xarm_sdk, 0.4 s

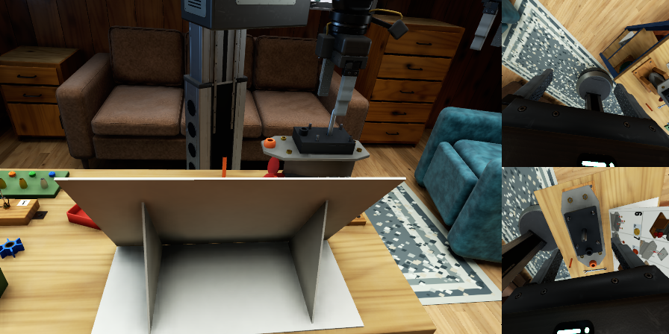R 531 -154 274, 0 0 -100, 86 -51 0, 88. L 608 280 369, 0 0 -100, 0 -100 0, 110. Base. Camera 899 -651 484, -64 55 -54, 60 79 8
right.set_servo_cartesian([531.1, -154.3, 274.4, 179.9, -0.1, 59.7])
right.set_gripper_position(679)
left.set_servo_cartesian([608.2, 280.4, 368.5, -180.0, 0.0, 0.0])
left.set_gripper_position(850)
base.move(0.0, 0.0, 0.0)

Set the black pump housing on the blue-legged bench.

right.set_servo_cartesian([531.5, -153.6, 250.5, 179.9, -0.3, 59.8])
left.set_servo_cartesian([607.8, 280.8, 368.4, -180.0, 0.0, 0.0])
base.move(0.2, 0.0, 0.0)
